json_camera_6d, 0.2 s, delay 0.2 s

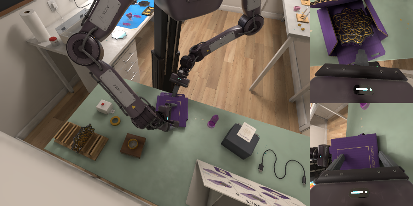R 97 70 800, 56 0 83, -10 99 6, 108. L 115 -48 932, -34 89 29, -86 -43 29, 0. Base. Camera 757, -1 -57 -82
{"right": {"position": [0.097, 0.070, 0.800], "rotation": [0.826, 0.116, -0.552, -0.097, 0.993, 0.064], "gripper": 0.108}, "left": {"position": [0.115, -0.048, 0.932], "rotation": [-0.388, 0.149, -0.910, -0.856, -0.426, 0.295], "gripper": 0.000}, "base": [0.000, 0.000, 0.000]}

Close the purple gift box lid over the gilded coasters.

{"right": {"position": [0.099, 0.049, 0.812], "rotation": [0.834, 0.068, -0.548, -0.095, 0.995, -0.021], "gripper": 0.108}, "left": {"position": [0.116, -0.045, 0.936], "rotation": [-0.392, 0.155, -0.907, -0.855, -0.424, 0.298], "gripper": 0.000}, "base": [0.000, 0.000, 0.000]}
